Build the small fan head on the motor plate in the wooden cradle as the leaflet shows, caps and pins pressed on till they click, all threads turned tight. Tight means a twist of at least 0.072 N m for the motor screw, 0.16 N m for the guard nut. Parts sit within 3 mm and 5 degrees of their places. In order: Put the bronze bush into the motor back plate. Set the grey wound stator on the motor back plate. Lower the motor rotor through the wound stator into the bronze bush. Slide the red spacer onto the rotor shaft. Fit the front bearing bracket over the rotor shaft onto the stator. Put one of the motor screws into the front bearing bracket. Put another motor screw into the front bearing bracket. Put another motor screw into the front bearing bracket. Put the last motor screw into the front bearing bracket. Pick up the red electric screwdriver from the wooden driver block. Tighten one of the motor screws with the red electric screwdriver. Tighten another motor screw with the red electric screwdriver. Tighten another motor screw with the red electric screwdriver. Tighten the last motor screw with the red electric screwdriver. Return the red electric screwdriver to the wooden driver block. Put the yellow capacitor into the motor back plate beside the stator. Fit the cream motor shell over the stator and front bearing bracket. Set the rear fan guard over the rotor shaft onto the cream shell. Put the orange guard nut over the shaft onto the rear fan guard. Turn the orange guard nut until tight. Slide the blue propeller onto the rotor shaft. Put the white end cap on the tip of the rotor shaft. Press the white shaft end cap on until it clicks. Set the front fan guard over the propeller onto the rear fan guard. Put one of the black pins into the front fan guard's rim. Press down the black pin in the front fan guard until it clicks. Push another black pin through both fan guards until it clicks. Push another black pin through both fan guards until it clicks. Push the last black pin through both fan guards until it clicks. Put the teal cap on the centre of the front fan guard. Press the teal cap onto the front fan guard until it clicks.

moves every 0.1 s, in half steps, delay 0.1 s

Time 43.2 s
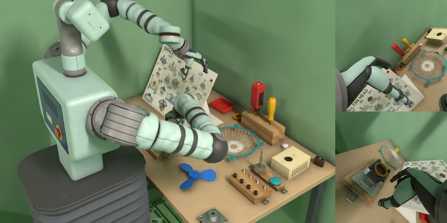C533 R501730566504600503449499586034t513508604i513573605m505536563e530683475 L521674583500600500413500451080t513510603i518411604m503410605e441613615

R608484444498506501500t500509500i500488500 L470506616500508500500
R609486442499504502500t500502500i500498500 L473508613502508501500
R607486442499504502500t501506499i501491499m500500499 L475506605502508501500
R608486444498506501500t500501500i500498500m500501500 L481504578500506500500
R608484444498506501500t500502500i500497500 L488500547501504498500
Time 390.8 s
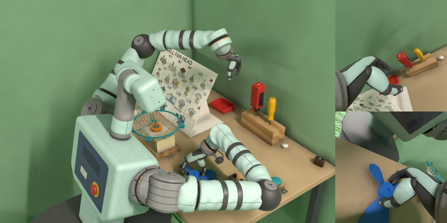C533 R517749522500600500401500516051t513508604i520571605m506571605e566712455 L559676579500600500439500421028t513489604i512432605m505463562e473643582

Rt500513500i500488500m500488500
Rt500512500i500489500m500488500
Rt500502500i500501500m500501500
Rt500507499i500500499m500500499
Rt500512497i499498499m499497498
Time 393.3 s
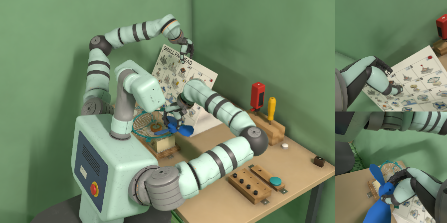C533 R495712554500600498426502567032t513517604i519561605m505563605e555677486 L511677627501600500439500421028t513489604i512432605m505463562e422654608

R436496590504550499500 L464496531
R447500572504544499500 L484496512
R461504555504536499500
R478512533504520501500
R489518516
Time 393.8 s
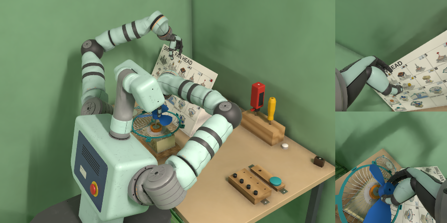C533 R481712574500600498456501590032t513517604i519561605m505563605e541669499 L504677633501600500439500421028t513489604i512432605m505463562e419656608

R496514505t501510498i500496499m500494498
Rt501508499i500497500m500495499
hold
hold
hold
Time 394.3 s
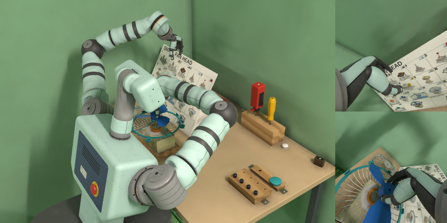C533 R480715577499600500458500591033t513517604i520561605m505563605e539670501 L504677633500600500439500421028t513489604i512432605m505463562e419656608

R499496498
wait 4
R499496496 L499496496
R502496494 L502494494
hold
hold
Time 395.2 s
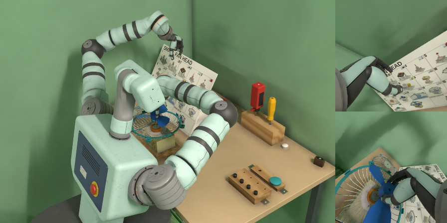C533 R480715577499600500458500591033t513517604i520561605m505564605e539670500 L505677633500600500439500421028t513489604i512432605m505463562e419656608

hold
R497500495501506498500
R498502493501510496500
R500502494501508496500
R500500494 L499496496
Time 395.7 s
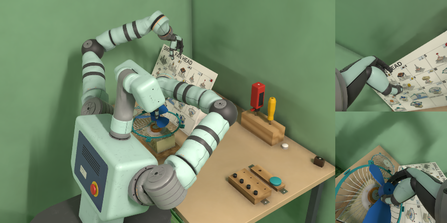C533 R480716576502600500463500593033t513517604i520561605m505564605e539668500 L505676633500600500439500421028t513489604i512432605m505463562e419656608

R499498496500502500500
hold
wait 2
Rt499509498
hold
hold
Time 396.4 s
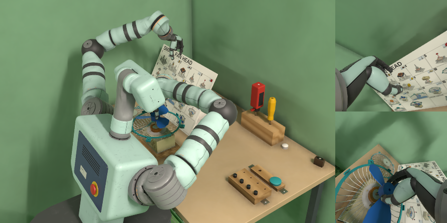C533 R480716576502600500464500593033t513517604i520561605m505564605e538668500 L505677633500600500439500421028t513489604i512432605m505463562e419656608

R497498495502500499500
hold
R499496498
hold
hold
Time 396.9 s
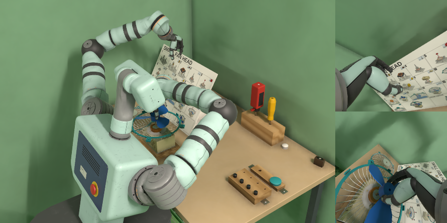C533 R480716576502600501464500593033t512517604i520561605m505564605e538668500 L505677633500600500439500421028t513489604i512432605m505463562e419656608

Rt501508499m500494498
hold
hold
hold
R497496495502502499500
R497496495504502499500
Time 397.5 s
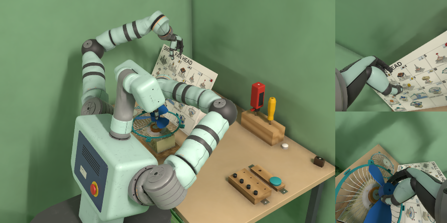C533 R480716576502600501464500593033t512516604i520561605m505563605e538667500 L505677633500600500439500421028t513489604i512432605m505463562e419656608

R499496496504502501500
hold
hold
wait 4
R499498498
R498500499t502509498
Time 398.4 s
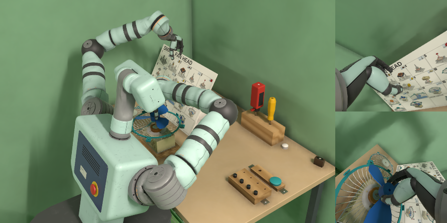C533 R479716576502600503465498594033t512516604i520561605m505563605e539667500 L505677633500600500439500421028t513489604i512432605m505463562e419656608

R500502500
R501502498
R499500496
R499500496
R499502498
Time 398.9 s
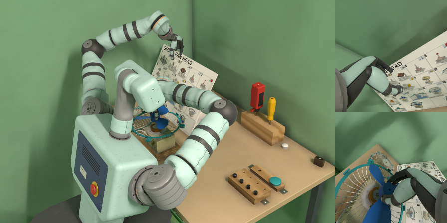C533 R480717576502600503465498594033t514516604i520561605m505563605e539668500 L505677633500600500439500421028t513489604i512432605m505463562e419656608

hold
Rt499509499
hold
hold
R499508496
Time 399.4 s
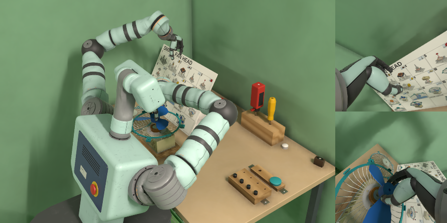C533 R479717576502600503465498594033t513516604i520561605m505563605e539668500 L505677633500600500439500421028t513489604i512432605m505463562e419656608

R499520496
R499524496
R499522496
R499514498
R499506498
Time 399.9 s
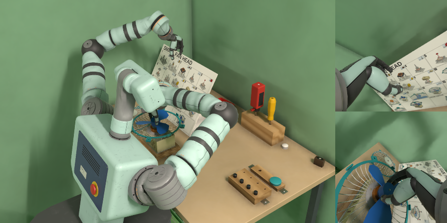C533 R479723576502600503465498594033t513516604i520561605m505563605e539672501 L505677633500600500439500421028t513489604i512432605m505463562e419656608

hold
R499498496
hold
hold
R501498498t501507499m500496499
Rt500502500i500499500m500499500
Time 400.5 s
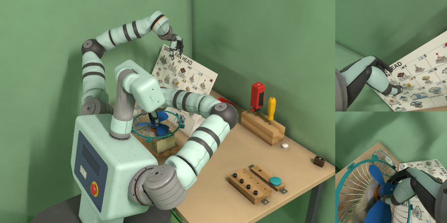C533 R479724576502600503465498594033t513516604i520561605m505563605e540672501 L505677633500600500439500421028t513489604i512432605m505463562e419656608

Rt500499500i500501500m500501500
Rt500499500i500502500m500501500
Rt500498500i500502500m500502500
Rt500497500i500503500m500502500
Rt500494500i500507500m500506500
